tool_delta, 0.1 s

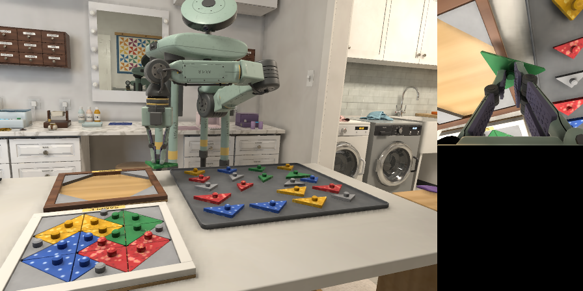R -171 203 836, 1 100 0, 100 -1 7, 12. Base. Camera 293, 1 19 98, 100 -4 0

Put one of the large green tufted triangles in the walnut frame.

R517451505501500509488 B500500500
